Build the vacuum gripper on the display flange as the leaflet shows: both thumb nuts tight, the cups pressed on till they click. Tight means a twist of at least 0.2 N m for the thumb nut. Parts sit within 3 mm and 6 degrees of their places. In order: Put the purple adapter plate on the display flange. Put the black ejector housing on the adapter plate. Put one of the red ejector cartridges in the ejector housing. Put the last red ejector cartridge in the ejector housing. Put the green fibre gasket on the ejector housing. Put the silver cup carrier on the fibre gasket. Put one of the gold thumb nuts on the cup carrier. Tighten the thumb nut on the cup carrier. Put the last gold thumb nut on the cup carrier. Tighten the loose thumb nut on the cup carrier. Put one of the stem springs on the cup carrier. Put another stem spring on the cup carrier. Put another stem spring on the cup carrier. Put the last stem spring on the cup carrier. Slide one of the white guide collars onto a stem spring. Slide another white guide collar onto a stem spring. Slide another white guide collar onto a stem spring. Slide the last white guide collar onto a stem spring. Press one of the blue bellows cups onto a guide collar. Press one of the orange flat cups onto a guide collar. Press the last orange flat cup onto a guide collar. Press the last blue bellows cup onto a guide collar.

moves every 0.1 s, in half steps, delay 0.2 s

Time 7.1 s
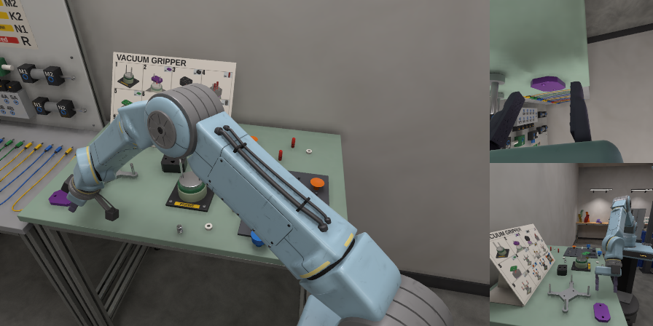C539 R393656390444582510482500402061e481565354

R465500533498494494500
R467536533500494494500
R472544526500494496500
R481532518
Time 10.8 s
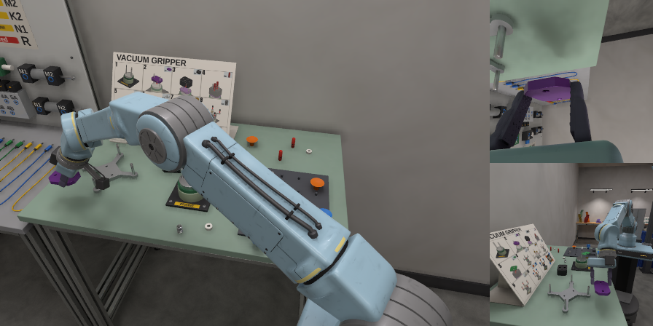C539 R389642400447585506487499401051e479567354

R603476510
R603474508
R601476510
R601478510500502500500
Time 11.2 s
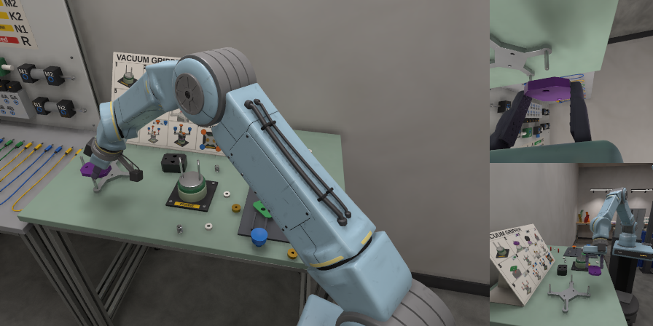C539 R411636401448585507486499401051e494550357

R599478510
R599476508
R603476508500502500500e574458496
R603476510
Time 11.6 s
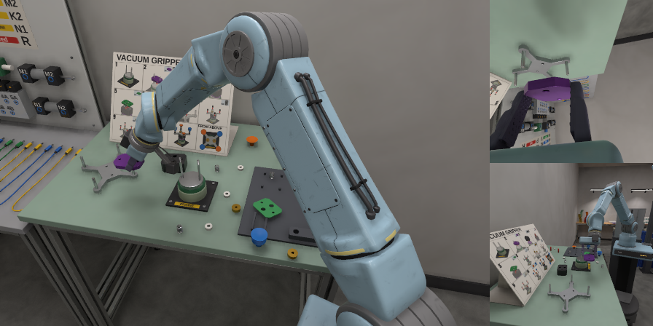C539 R433631403448585507485499401051e511539359

R599476510
R597482510
R589490507498502500500
R563510505
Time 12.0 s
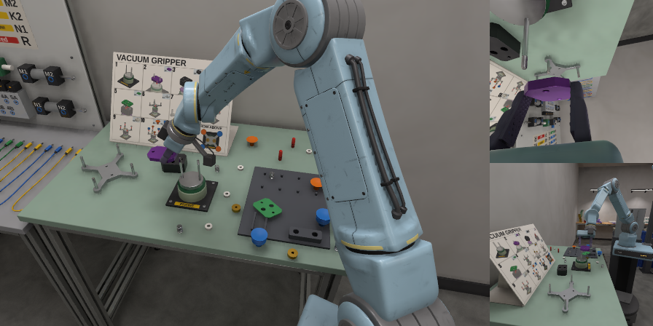C539 R455626405448585508484500401051e528530358

R528528504
R508526501
hold
hold
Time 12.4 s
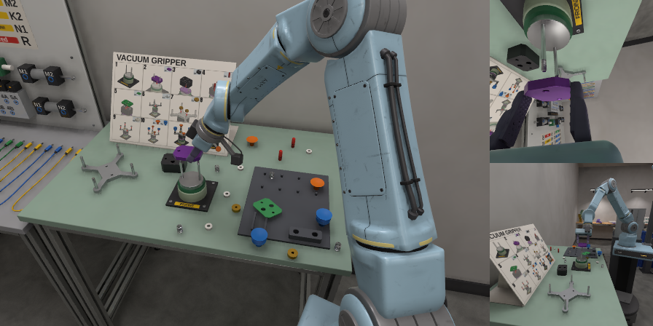C539 R468627407448585508483499401051e538529359

R500500500
hold
R498502502502500500500
R496504502
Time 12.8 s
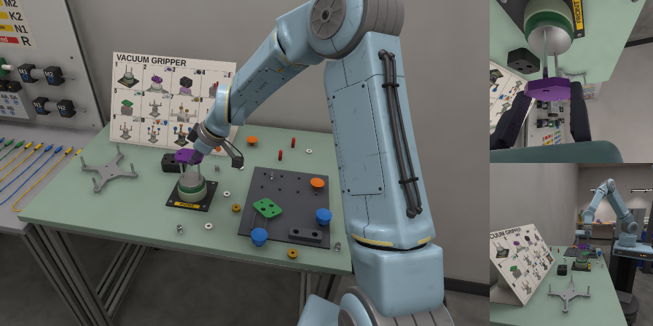C539 R469629407448585508483499401051e538529360

R498508502
R500512500
R500526500
R500540500
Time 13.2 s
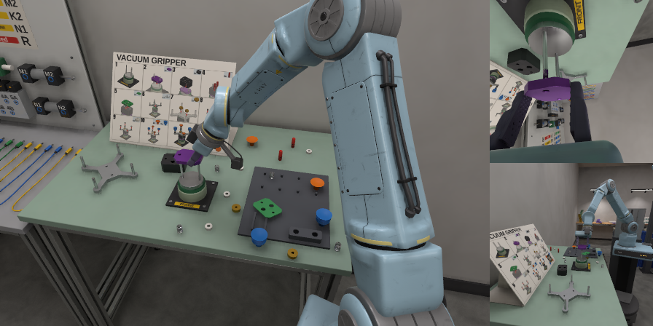C539 R468630407448585509483500401051e538530361

R500546502
R500548500
R500548500
R500546500
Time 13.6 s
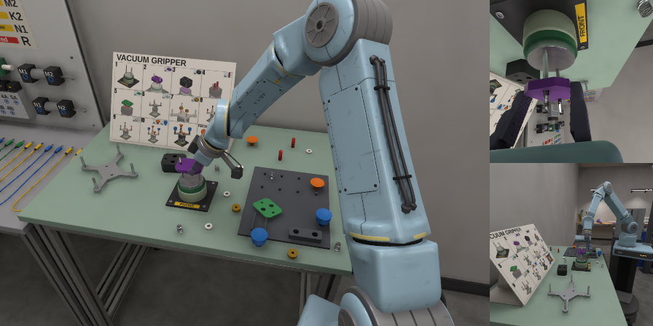C539 R468639407448585508483499401051e538535366

R502534500
R502518500
R500506500
R500502500
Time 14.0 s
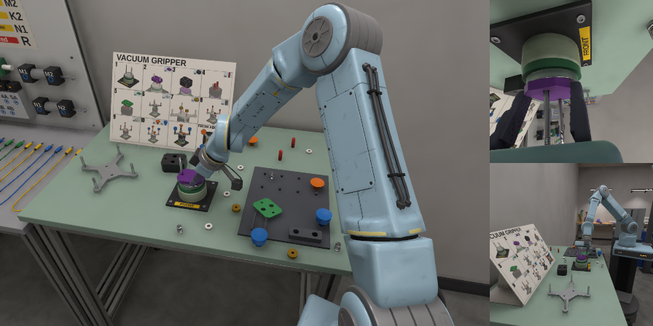C539 R468647407448585508483499401051e539541372

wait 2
R500502500500500498515
R500502500500500498508
R500502500500500500500
hold
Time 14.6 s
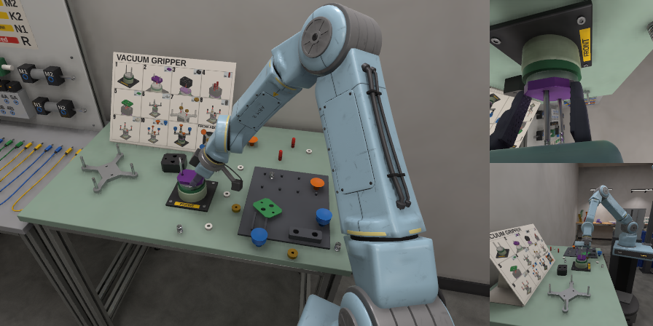C539 R468647407448585508483500401055e538541372

R506492498
R514476495
R523460492
R530448494
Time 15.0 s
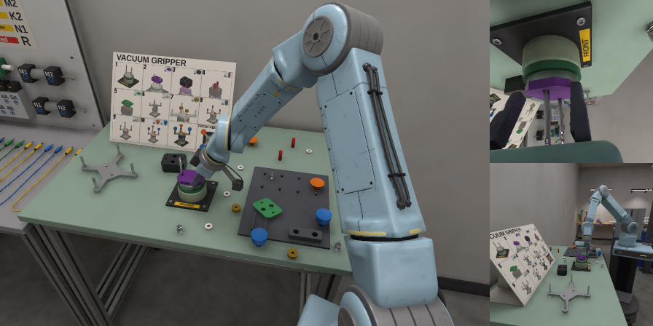C539 R469646407448585508483499401059e539541372

R532438493
R528424494
R510418505500500496506
R482430528497498486500
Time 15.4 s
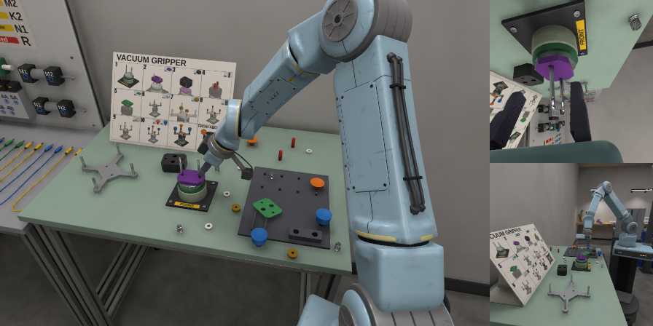C539 R475634405448585509483500401059e544533365

R456460548494494476500
R441506561496492470500
R437540567495492466500
R437554569495494466500
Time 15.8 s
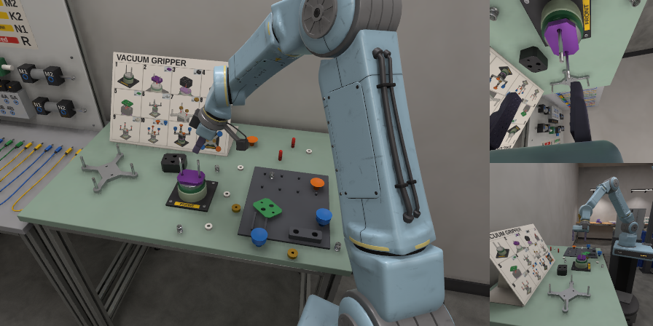C539 R470622412458591505486499401065e535527356

R441554565497494468500
R447550559498494472500
R452546552498494474500
R458554546498494478500
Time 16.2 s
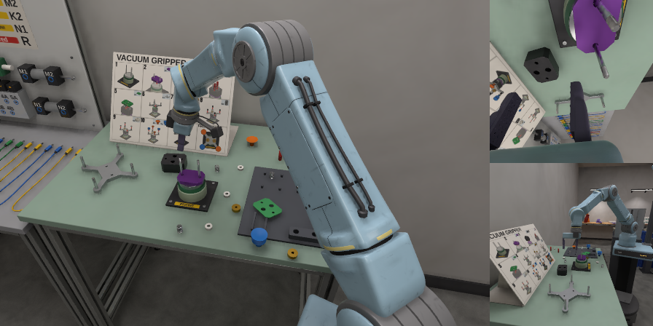C539 R457633426481598500491499400065e513544365

R461568539500494480500
R472572530501496484500
R485560515
R495544506
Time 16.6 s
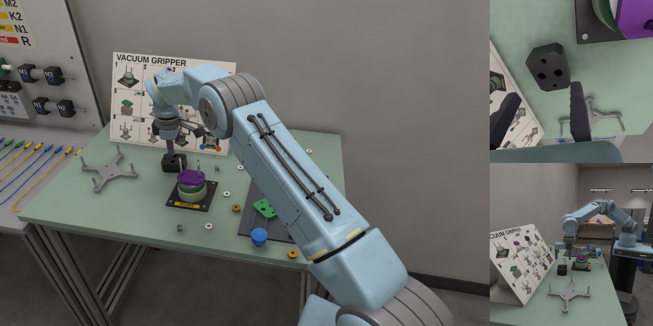C539 R449646436498600499495499400065e498568373

hold
R500504500500500500500
hold
hold
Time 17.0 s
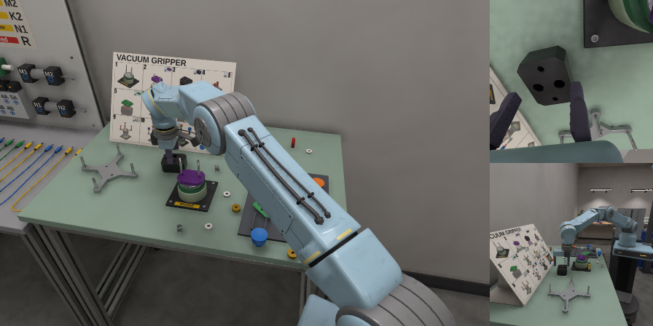C539 R448653437500600499495499400065e495579375

R500506500
R500514500
R500522500
R500524500
R500524500
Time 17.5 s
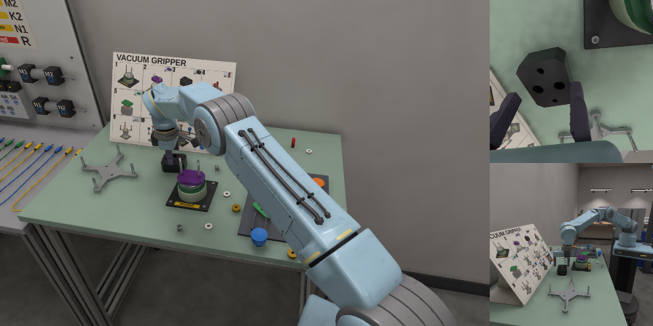C539 R448655437500600499495499400065e494579375

R500524500500500500494
R500516502
hold
hold
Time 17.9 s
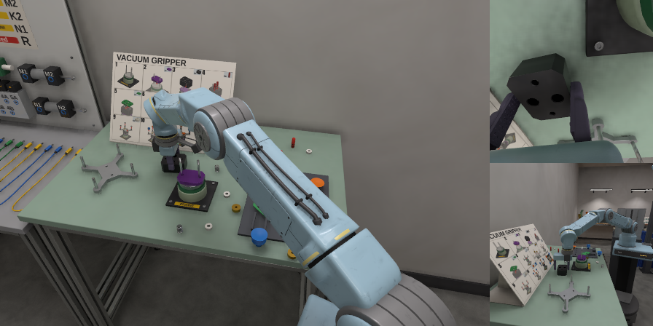C539 R448660437500600499495499400065e494582375

R500498500500500500487
hold
R500500500
hold
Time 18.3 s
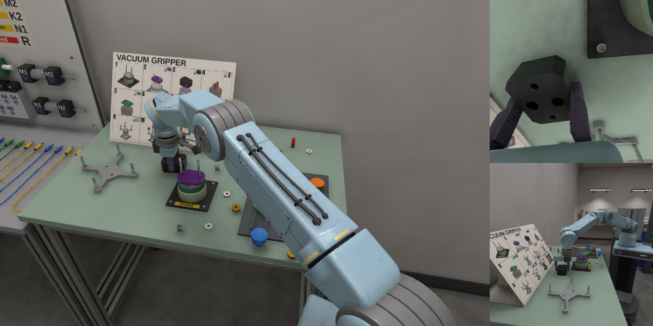C539 R448661437500600499495499400057e494583376

R500498500
R500486500
R500470500
R502452500
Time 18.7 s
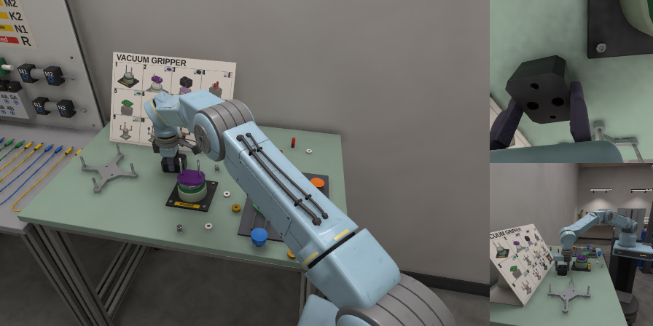C539 R448661437500600499495499400056e494583376

R502444498502500500500
R502450498
R500462498
R500482498
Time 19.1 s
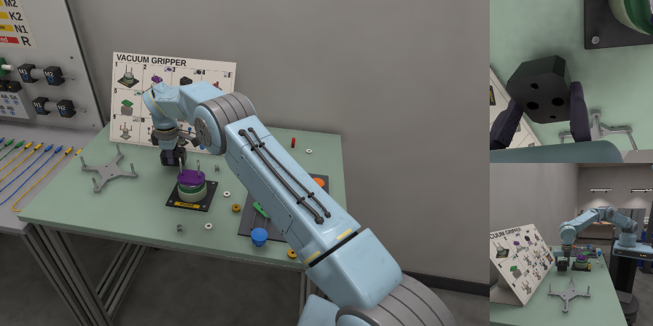C539 R448652437500600499495499400056e495578375

R500492500
hold
hold
R502478498
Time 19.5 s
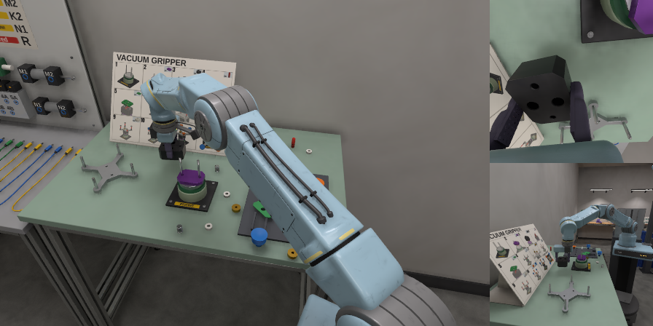C539 R448647437500600499495499400056e495575374

R504454494
R509430483502502500500
R516420471500504500500
R528424454500506500500
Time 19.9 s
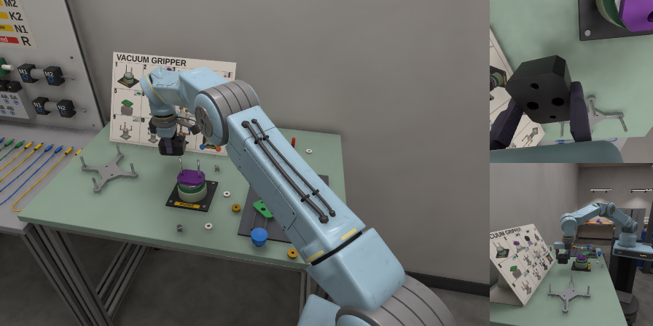C539 R449641436500600499495499400056e496572373

R537436437500508500500
R542452424500510500500
R544464420500510500500
R544476422500510500500
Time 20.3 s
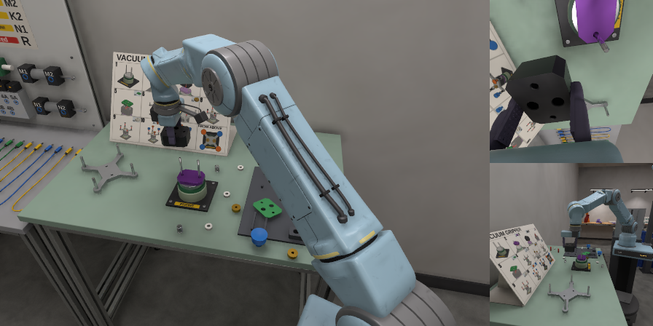C539 R455626424499600499490499401056e501552364

R540488428500510500500
R528510450
R512526479
R504522496
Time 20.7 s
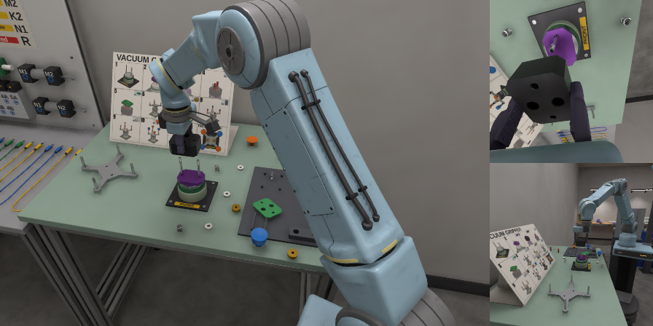C539 R464623408499600499482499402056e508535352

R502506500500502500500
hold
R500498500
hold
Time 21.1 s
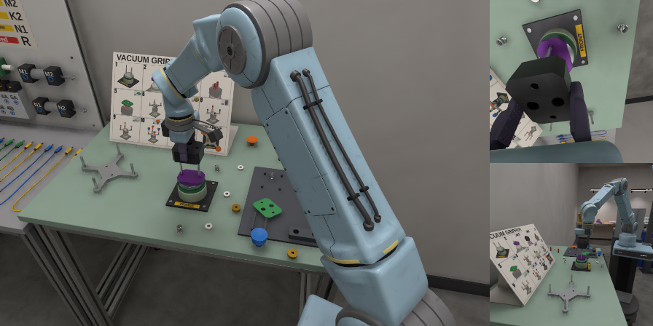C539 R465626407499600499481499402056e509534351

R500500500
R500506500502500498500
R500510500
R500512500
R500522500
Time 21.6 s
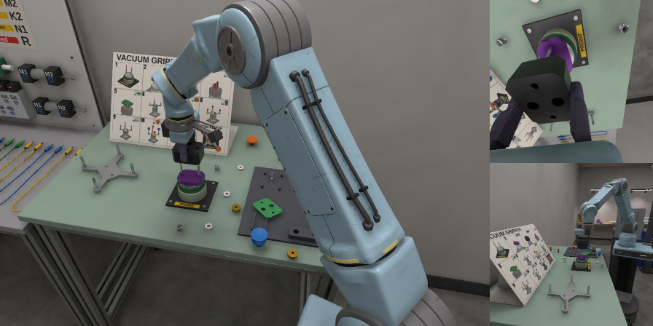C539 R465627407500600499481499402056e508534351

R500534500
R500538500
R502538500
R500538500
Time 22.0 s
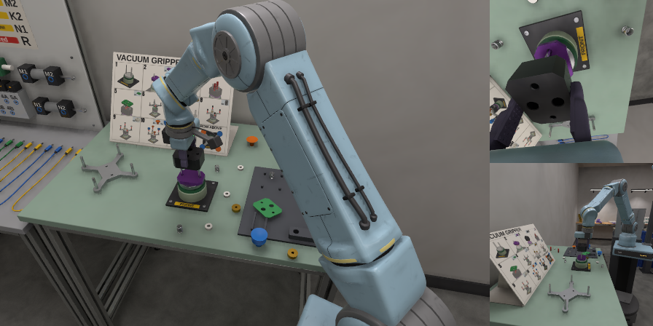C539 R465632407500600499482499402056e507536353

R500536500
R500526500
R500512500
R502502500
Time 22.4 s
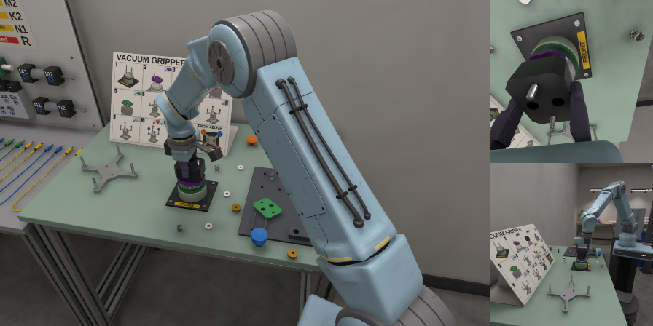C539 R465640407500600499481499402056e505540356

hold
hold
R500500500500500500515
R500500500500500500507
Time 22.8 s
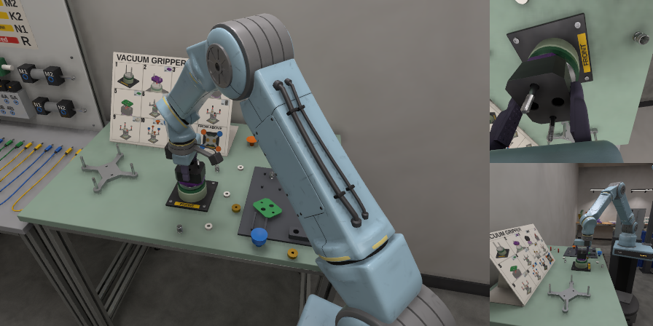C539 R465643407500600499481499402056e504541356

hold
hold
R500498500
R500482498
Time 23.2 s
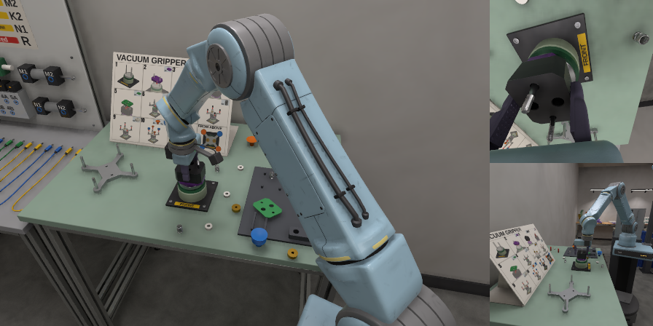C539 R465643407500600499481499402063e504541356

R500460498
R506436502
R515424511500500500460
R539434531500500500460
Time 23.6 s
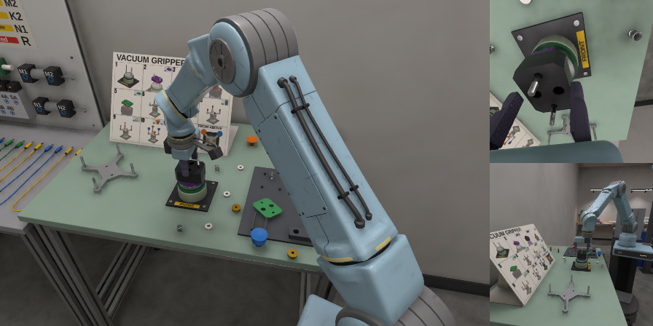C539 R465637407500600499481499402063e505539355

R560456551500500500460
R575490562
R580512566
R577526564
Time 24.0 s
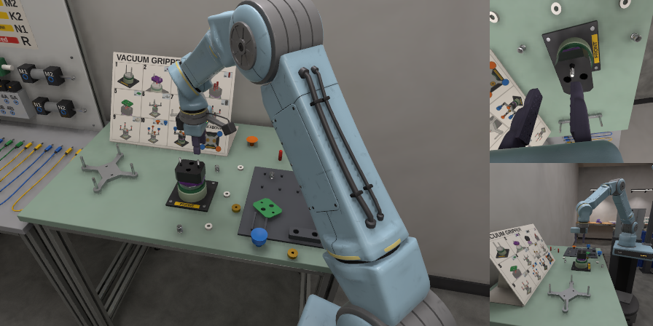C539 R475625415500600500481499402030e512534354

R577528564
R582528566
R580528566
R577528564
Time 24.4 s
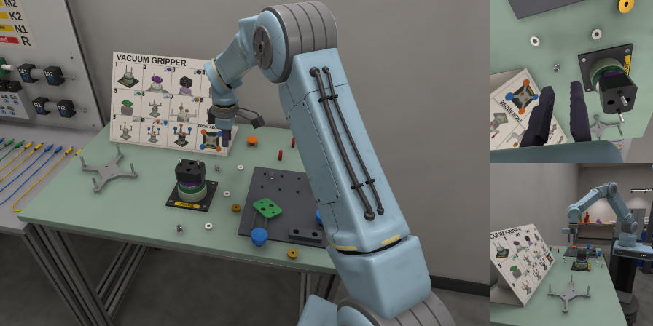C539 R492630429500600499481499402021e520538363

R577528564
R578528566
R578528566
R579530564
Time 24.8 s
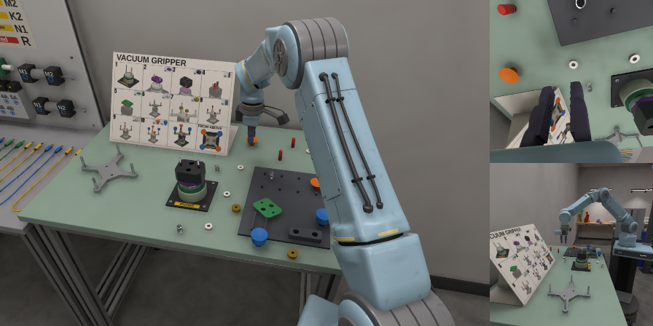C539 R509636443500600499481499402021e528545373

R579528564
R578528566
R578528566
R575528562
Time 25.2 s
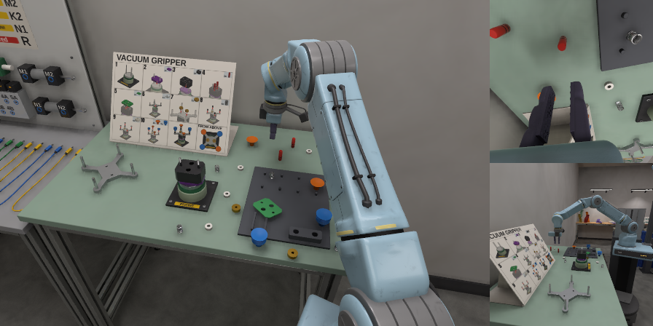C539 R526643458499600499481499402021e537557383

R571528558
R550530542
R526530522
R511518509
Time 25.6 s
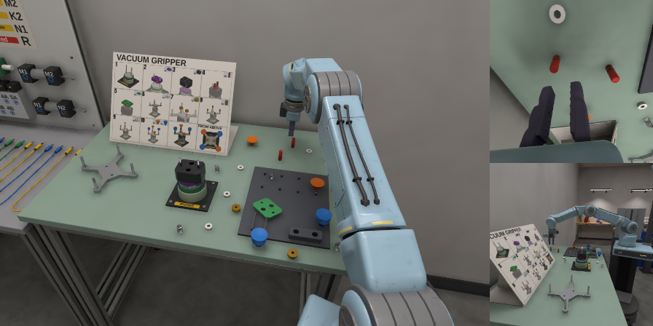C539 R542649471499600499481499402021e546574392

hold
R500500500
hold
R498502500
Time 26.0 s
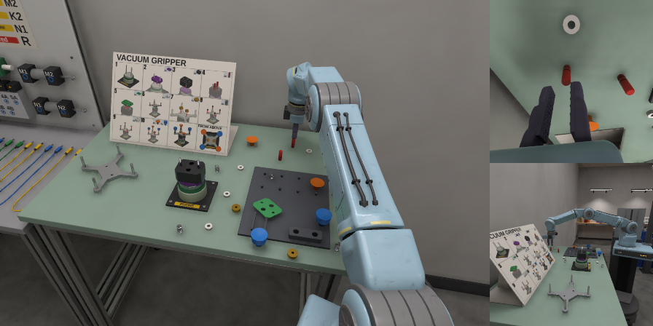C539 R544652473499600499481499402021e548580394

R498506500
R498514500
R498522500
R500524500500500500494
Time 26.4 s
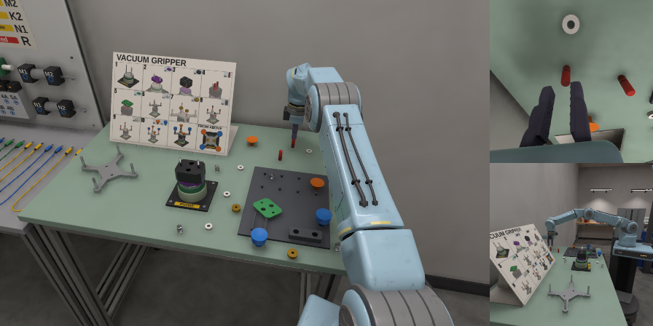C539 R544653473499600500481499402021e548580394

R500514500
R500504502
R500500502500500500504
hold
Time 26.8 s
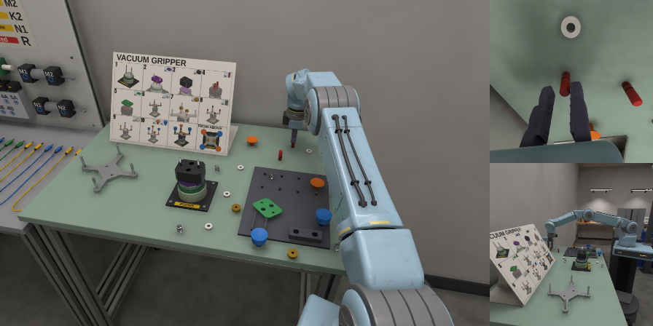C539 R544657473499600500481499402021e548582395

hold
R500498500500500500490
R500500500500500500491
hold
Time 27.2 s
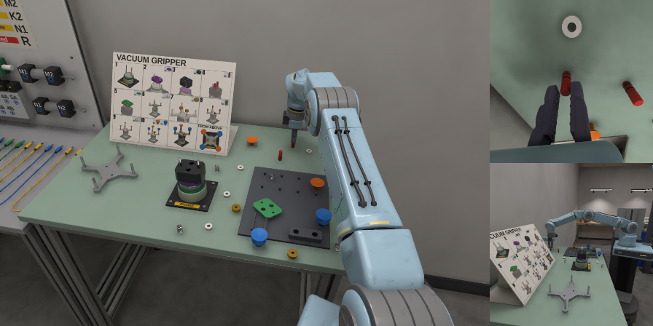C539 R544657473499600499481499402013e548583395

hold
R500496498
R496480496
R487464491
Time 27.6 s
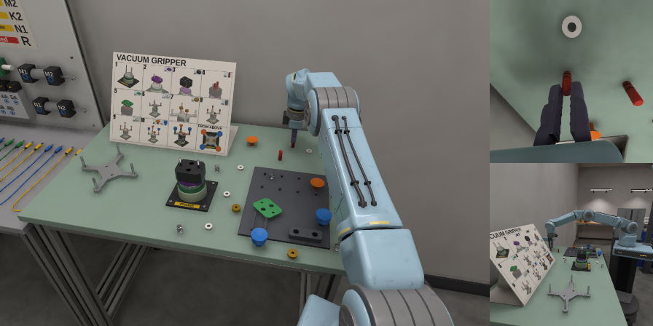C539 R544657473499600499481499402010e548583395

R466462477
R447472460
R447480460
R462486471
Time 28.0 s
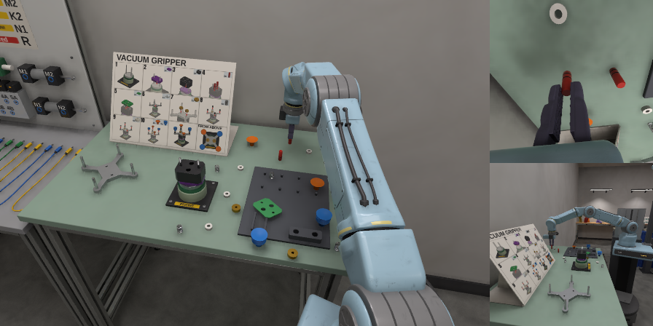C539 R540651471499600500481499402010e546576393

R481494486
hold
hold
hold
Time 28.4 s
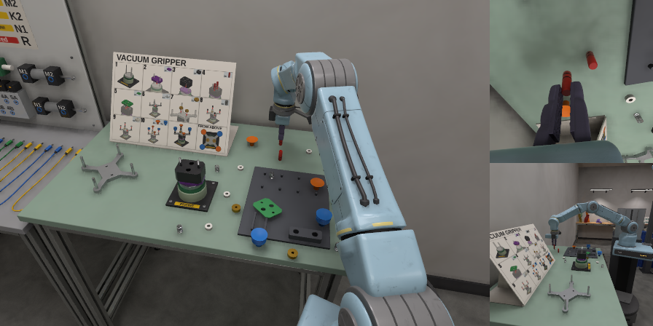C539 R532648464499600499481499402010e541567389

R483494489
R464488475
R445480460
R432476449
R423474444
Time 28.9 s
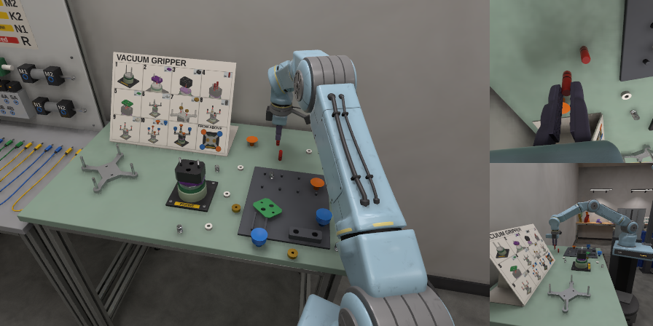C539 R529647462499600499481499402010e539564387

R421474442
R421474442
R421474442
R421474442498500500500
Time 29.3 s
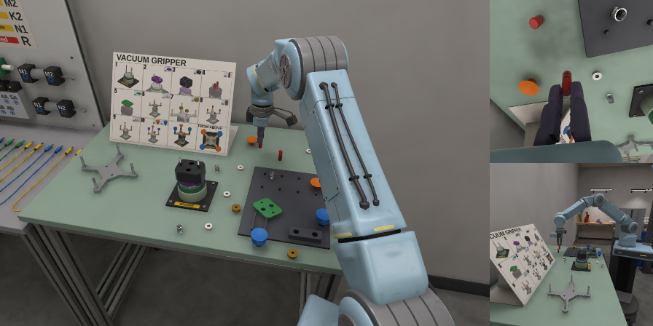C539 R512641450499600500481500402010e531553379

R421474442
R423476444
R419474442498500502500
R419474442
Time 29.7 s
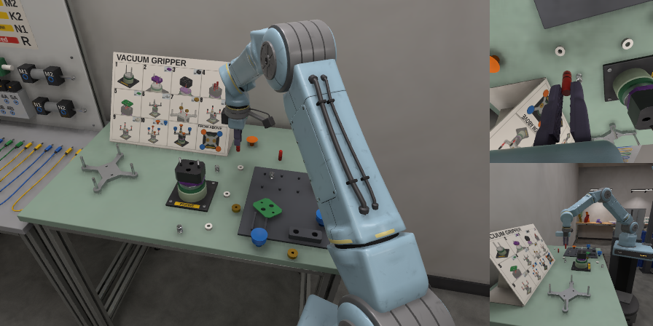C539 R495636437500600499481499402010e522545371

R423474444
R425476446
R432480449
R451496464
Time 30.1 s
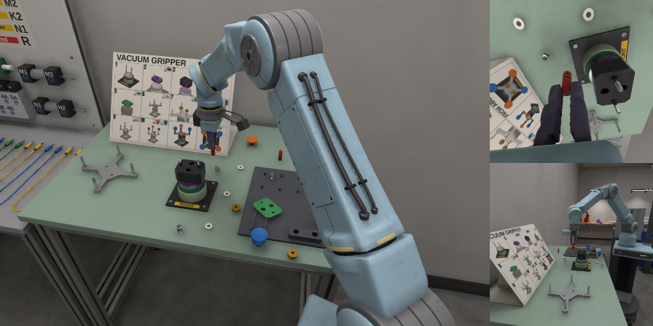C539 R478630425499600498481498402010e515540363

R470510478
R487512493
hold
hold
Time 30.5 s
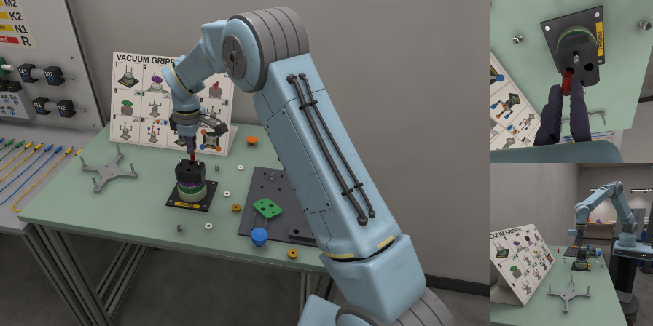C539 R467629416499600498481498402010e509539358

hold
R500504500
R500508500500500502500
R500512500
R500514500
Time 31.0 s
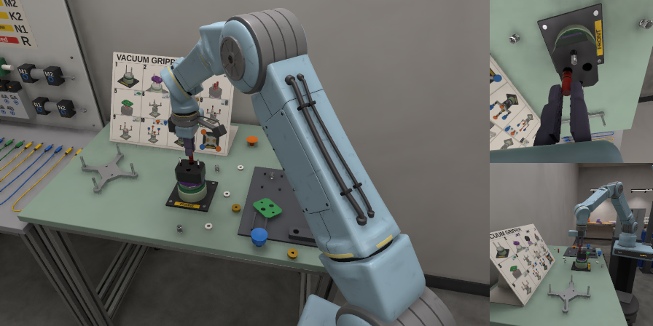C539 R467629416499600498481498402010e509540358

R500526500
R500538500
R500532500
R500518500
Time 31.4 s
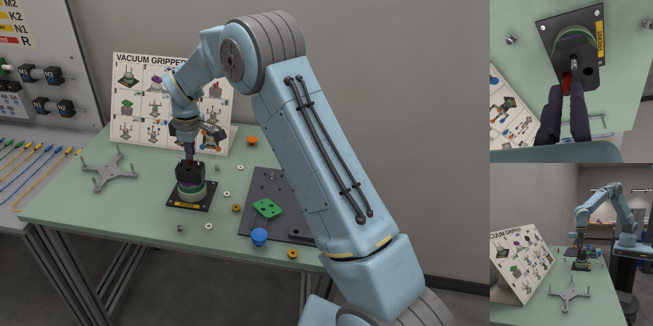C539 R467633416498600498481498402010e508541359

hold
hold
R500502500500500500515
R500502500500500500508
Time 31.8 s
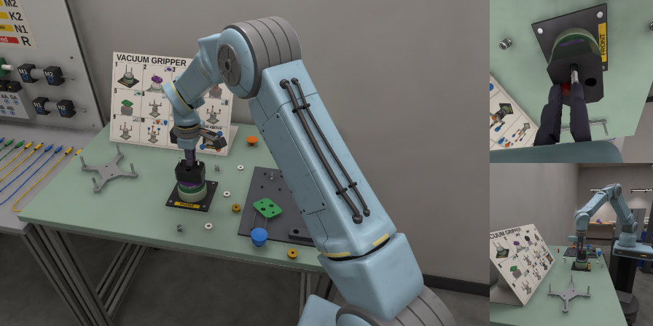C539 R467638416498600498481498402010e508543360

hold
hold
hold
R500500498
R502496498
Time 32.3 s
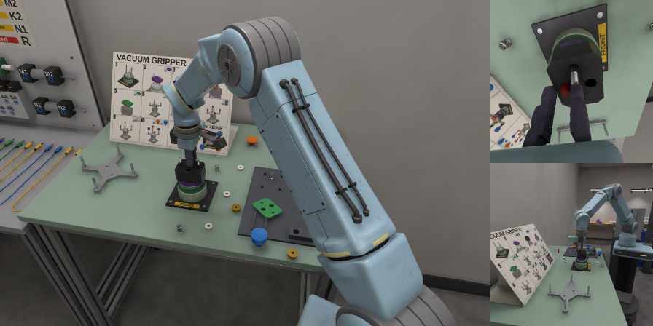C539 R467638416498600498481498402019e508543360

R506480502500502500505
R519468511500506500500
R549482530500516500500e518492503
R576510548500526500497
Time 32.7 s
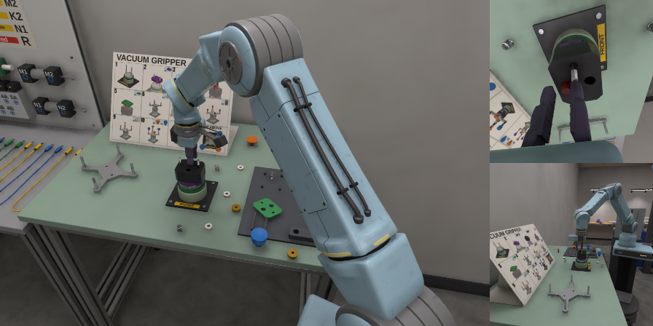C539 R467635416498600498480498402023e508542360

R589524555500532500500
R591524555500532500500
R593524557500532498500
R591524557500532498500
